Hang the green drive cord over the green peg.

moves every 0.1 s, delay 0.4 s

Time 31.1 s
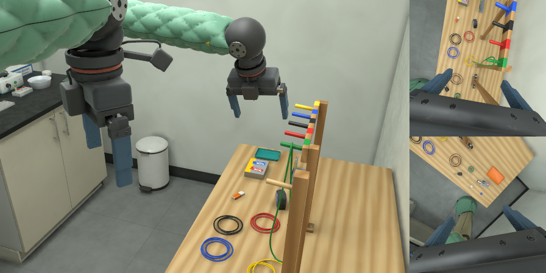C527 R467572368500600500554500416110e414519253 L536599471526593527591486462110e401544502

hold
hold
hold
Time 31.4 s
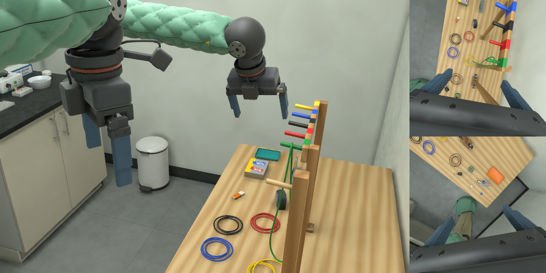C527 R466572369500600500554500416110e414519253 L536599471526593527591486462110e401544502

hold
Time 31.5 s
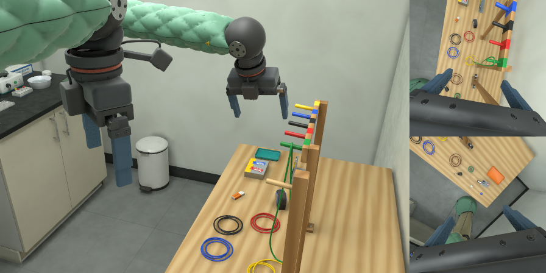C527 R467572368500600500554500416110e414519253 L536599471526593527591486462110e401544502

done
